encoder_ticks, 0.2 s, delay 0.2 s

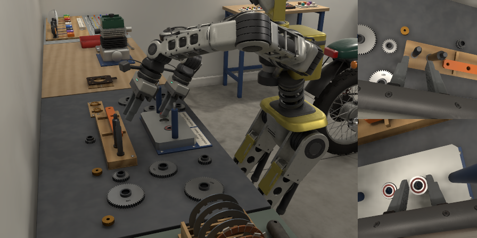R joints 79 25 -90 119 -131 91 92, 428 -38 72, 50 2 -87, 2 -100 -1, 33. L joints 120 30 -126 93 -93 55 66, 579 156 162, 50 1 -86, 2 -100 0, 32. Torso joints 374. Base. Camera 710 1248 648, -23 -88 -42, -97 26 -1
2948,2333,1019,3400,556,3085,3096,33,3409,2387,620,3109,988,2671,2794,32,374,0,0,2048

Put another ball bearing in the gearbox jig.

2948,2334,1019,3400,557,3084,3095,23,3384,2378,617,3085,978,2656,2790,32,374,0,0,2048
